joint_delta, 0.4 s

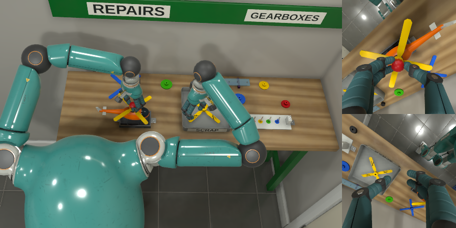R joints 136 132 -66 132 126 -114 -86, 263 -402 194, 0 0 -100, -54 84 0, 34, tips 0 -26 146, 12 25 147, -12 25 147. L joints 156 19 -91 87 -56 77 141, 351 -171 119, 0 -1 -100, 70 71 0, 18, tips 0 17 144, 12 -17 145, -12 -18 146. Torso joints 324. Base. Camera -440 -170 1342, 51 -10 -85, -9 -99 7

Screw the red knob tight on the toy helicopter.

R500500500500500500500501t500499500i500500500m500501500 L448494562493440553119485t500481492i500514495m500518494 B500500500
